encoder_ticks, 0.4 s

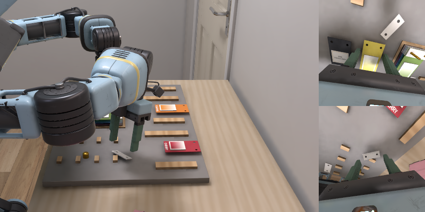R joints 134 26 -96 95 -76 99 -154, 502 -128 863, -15 -14 -98, 68 -74 0, 65. L joints 123 42 -84 116 91 -95 72, 463 168 838, 0 0 -100, -4 -100 0, 65. Torso joints 287. Base. Camera 473 -1041 1410, 12 89 -44, 99 -12 3
3577,2346,961,3125,1182,3173,291,65,3451,2530,1090,3373,3086,970,2863,65,287,0,0,2048

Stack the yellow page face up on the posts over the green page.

3575,2346,960,3125,1182,3172,291,65,3450,2530,1085,3373,3082,976,2864,48,288,0,0,2048
